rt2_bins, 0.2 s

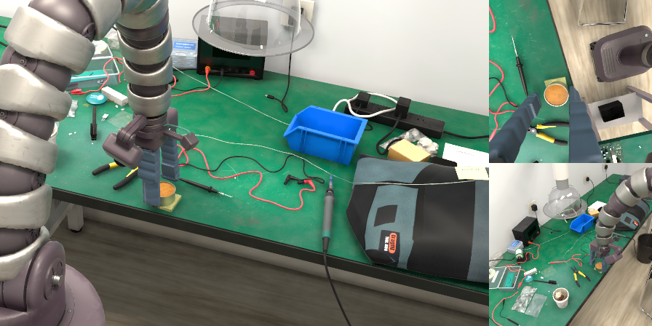R 507 -37 31, -1 -4 -100, -99 12 0, 70. Camera -548 -429 979, 78 16 -60, 26 -96 8

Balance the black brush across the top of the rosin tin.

0 136 138 154 129 128 133 102
